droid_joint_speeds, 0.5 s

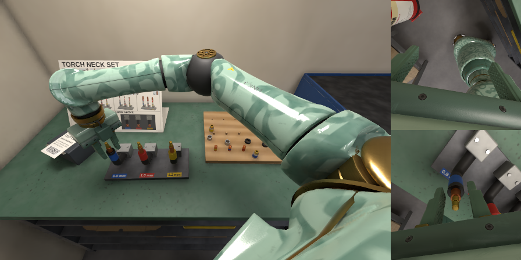R joints 102 13 -97 74 126 -102 77, 562 -52 128, 0 0 -100, 26 -97 0, 35. L joints 144 65 -109 123 158 -121 98, 383 290 298, 0 0 -100, 0 -100 0, 110. Torso joints 275. Base. Head -40 44. Camera 155 -53 513, 55 -46 -69, -64 -77 0

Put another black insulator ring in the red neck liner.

[0.06, 0.01, 0.01, 0.02, 0.07, -0.05, 0.03, 0.68, 0.00, 0.00, 0.00, 0.00, 0.00, 0.00, 0.00, 0.00, 0.000, 0.000, 0.000, 0.000, 0.00, 0.00]
